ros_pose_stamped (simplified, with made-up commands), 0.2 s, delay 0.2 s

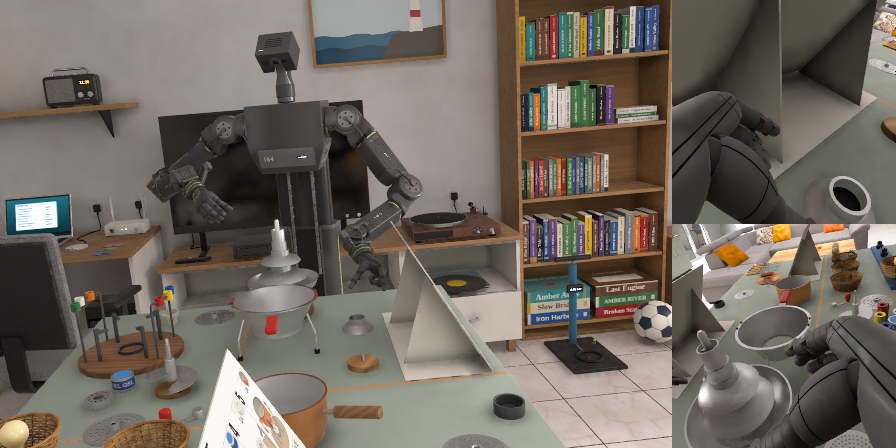R 422 -129 1039, -7 79 -61, 100 9 0, 81, tips 13 -10 103, 18 89 104, 3 90 105, -11 90 102, -24 88 86. L 540 293 829, 76 -23 -61, -29 -96 0, 60, tips 12 10 103, 13 -88 104, 5 -36 63, -8 -34 55, -18 -33 50. Base. Camera 2134 488 1348, -97 -16 -20, -15 99 -8
right_pose: {position: {x: 0.4222, y: -0.1293, z: 1.0394}, orientation: {x: -0.606, y: -0.662, z: -0.298, w: 0.325}}
right_gripper: {position: 0.0806}
right_thumb: {thumb_x: 0.0126, thumb_y: -0.0104, thumb_z: 0.1033}
right_index: {index_x: 0.0177, index_y: 0.0891, index_z: 0.1042}
right_middle: {middle_x: 0.0033, middle_y: 0.0897, middle_z: 0.1053}
right_ring: {ring_x: -0.0105, ring_y: 0.0900, ring_z: 0.1021}
right_little: {little_x: -0.0236, little_y: 0.0879, little_z: 0.0857}
left_pose: {position: {x: 0.5403, y: 0.2934, z: 0.8293}, orientation: {x: 0.888, y: -0.131, z: 0.435, w: 0.066}}
left_gripper: {position: 0.0598}
left_thumb: {thumb_x: 0.0124, thumb_y: 0.0099, thumb_z: 0.1032}
left_index: {index_x: 0.0126, index_y: -0.0884, index_z: 0.1040}
left_middle: {middle_x: 0.0052, middle_y: -0.0365, middle_z: 0.0629}
left_ring: {ring_x: -0.0083, ring_y: -0.0337, ring_z: 0.0552}
left_little: {little_x: -0.0181, little_y: -0.0330, little_z: 0.0496}
base: {forward: 0.0000, left: 0.0000, turn_left: 0.000}

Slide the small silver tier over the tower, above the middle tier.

right_pose: {position: {x: 0.4220, y: -0.1292, z: 1.0395}, orientation: {x: -0.606, y: -0.662, z: -0.298, w: 0.325}}
right_thumb: {thumb_x: 0.0125, thumb_y: -0.0103, thumb_z: 0.1033}
right_index: {index_x: 0.0178, index_y: 0.0890, index_z: 0.1043}
right_middle: {middle_x: 0.0033, middle_y: 0.0896, middle_z: 0.1053}
right_ring: {ring_x: -0.0106, ring_y: 0.0899, ring_z: 0.1022}
right_little: {little_x: -0.0236, little_y: 0.0878, little_z: 0.0858}
left_pose: {position: {x: 0.5532, y: 0.2890, z: 0.8177}, orientation: {x: 0.889, y: -0.132, z: 0.434, w: 0.065}}
left_gripper: {position: 0.0457}
left_thumb: {thumb_x: 0.0126, thumb_y: 0.0008, thumb_z: 0.1040}
left_index: {index_x: 0.0129, index_y: -0.0787, index_z: 0.1051}
left_middle: {middle_x: 0.0052, middle_y: -0.0367, middle_z: 0.0624}
left_ring: {ring_x: -0.0084, ring_y: -0.0338, ring_z: 0.0557}
left_little: {little_x: -0.0175, little_y: -0.0330, little_z: 0.0489}
base: {forward: 0.0000, left: -0.0001, turn_left: 0.000}
